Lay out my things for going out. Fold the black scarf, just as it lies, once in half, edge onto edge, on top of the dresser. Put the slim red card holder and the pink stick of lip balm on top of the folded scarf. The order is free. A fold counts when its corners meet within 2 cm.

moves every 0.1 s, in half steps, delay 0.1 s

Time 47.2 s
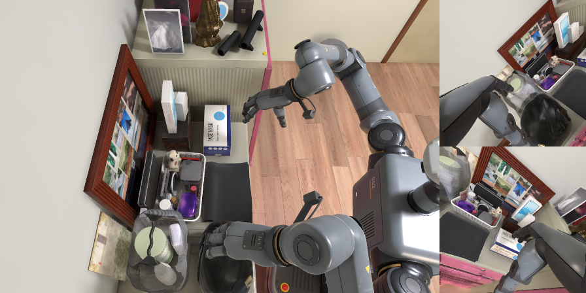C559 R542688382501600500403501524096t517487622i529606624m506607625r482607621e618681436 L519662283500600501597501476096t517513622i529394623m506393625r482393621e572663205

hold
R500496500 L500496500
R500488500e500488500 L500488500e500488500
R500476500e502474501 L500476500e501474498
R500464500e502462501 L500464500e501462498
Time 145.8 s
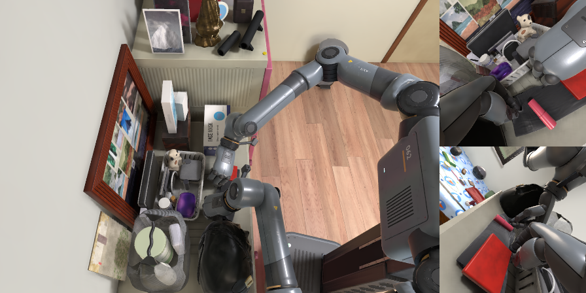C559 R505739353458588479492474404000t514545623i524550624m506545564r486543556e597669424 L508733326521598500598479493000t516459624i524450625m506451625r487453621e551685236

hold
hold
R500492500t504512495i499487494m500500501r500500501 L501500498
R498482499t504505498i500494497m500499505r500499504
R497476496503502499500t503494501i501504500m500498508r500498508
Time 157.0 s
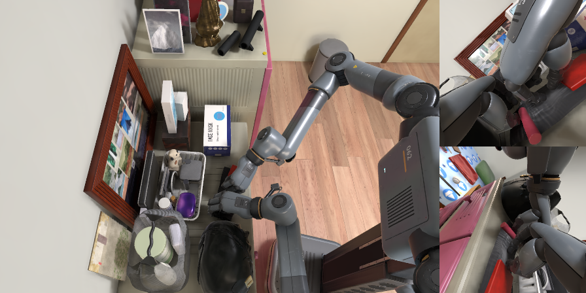C559 R516738347446584502469482406003t515533623i525560625m506544575r487540567e607675428 L507734328453588500585545473018t517469623i525435624m506435624r486435621e555687231

R481512506501480498500i500501500 L496506500t500505501
R483512507501480498500t502499501 Lt500506502
R483510507501480498500t502498501
R484510505501482498500 Lt500507502
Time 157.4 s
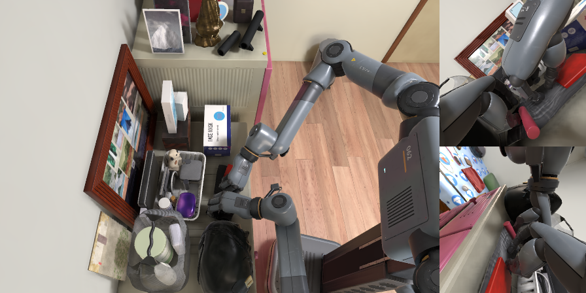C559 R513738347447584494483482403002t517534623i525560625m506544575r487540567e599662427 L507734328453588500585545473018t517470623i525435624m506435624r486434621e555687231

R485510508501486498500t502497501i500501501
R486508509 Lt500507501
R492508507501498498500t501497501
Ri500501500 Lt500507501
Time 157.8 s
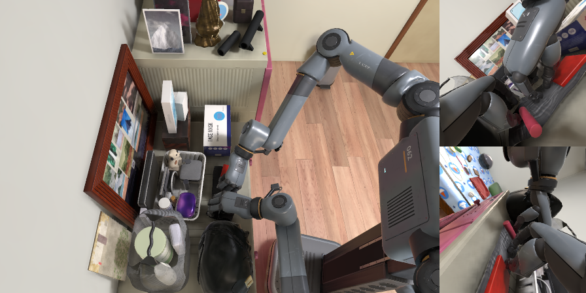C559 R511738347447584489491482402003t518533623i525561625m506544575r487540567e593654425 L507734328453588500585545473019t517470624i525435624m506435624r486434621e555687231

Rt500496501 Lt500507501
R495510504 Lt500507501
hold
L498506499t500507501
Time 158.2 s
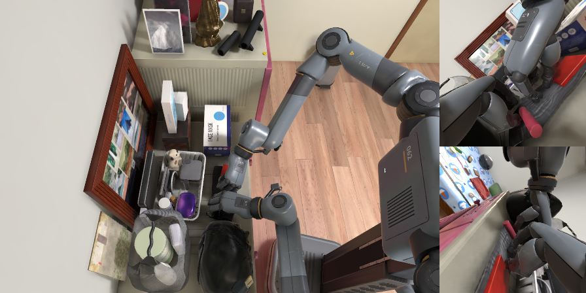C559 R511738347448584489492482402003t517533624i525561625m506544575r487540567e593653425 L507734328453588500585545473019t517471624i525435624m506435624r486434621e555687231

Rt500495501 L496502498499498502500
L496498495501496503500
L496496495503496504500t500507500
L494494494503496504500
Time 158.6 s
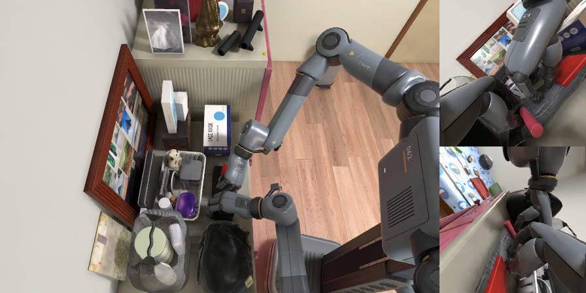C559 R511738347448584489492482402003t517533624i525561625m506544575r487540567e593653425 L507733327452587500585547474022t517474624i525435624m506435624r486434621e555688231

Rt500495501 L489496494t499504500
L487500495t499501500
Rt500495501 L487502495t499499500
Ri500499500 L487502495t499498500
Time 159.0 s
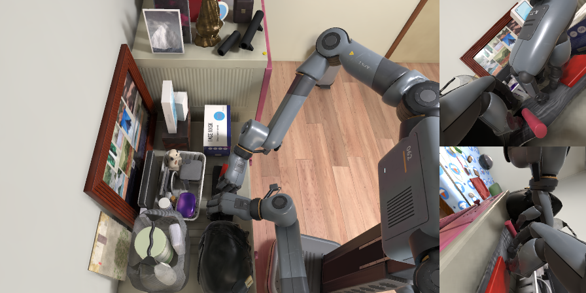C559 R511738347448584489492482402003t517533624i525561625m506544575r487540567e593653425 L505732326450587500584548476025t517477624i525435624m506435624r486434621e555687230

Rt500495501i500499500 L486502497t499497500
L486502497t500497500e496490498
Rt499495501 L486502497t500497500
L488502496t500497500
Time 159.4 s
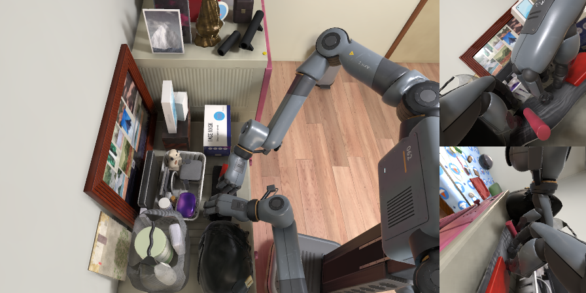C559 R511738347448585489492482402004t517532624i525561625m506544575r487540567e593653425 L503732325450587500584548476022t516474624i525435624m506435624r486434621e555686230

Rt500495500 L492502498
Ri500501500 Lt500498500
hold
hold
